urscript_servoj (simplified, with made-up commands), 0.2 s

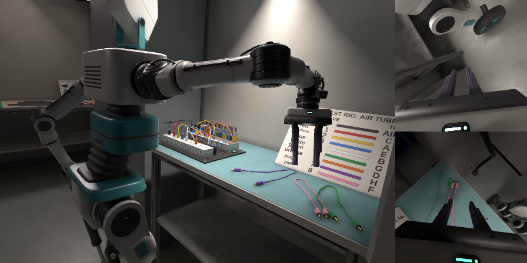R joints 121 73 -126 88 89 -100 -28, 386 -545 977, -22 -22 -95, -63 77 -3, 50. L joints -52 17 12 73 113 -27 -31, 63 372 513, 49 -19 -85, -77 36 -52, 30. Torso joints 376. Base. Camera -325 -834 1207, 65 73 -21, 75 -65 5
right: servoj([2.1183, 1.2730, -2.1924, 1.5393, 1.5607, -1.7518, -0.4803])
right: rq_move(154)
left: servoj([-0.8991, 0.2995, 0.2016, 1.2822, 1.9670, -0.4701, -0.5335])
left: rq_move(196)
set_torso([0.376])
set_base([0.000, 0.000, 0.0000])

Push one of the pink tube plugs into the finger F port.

right: servoj([2.0763, 1.1940, -2.2364, 1.4921, 1.5091, -1.8171, -0.4717])
set_base([0.000, 0.000, 0.0002])
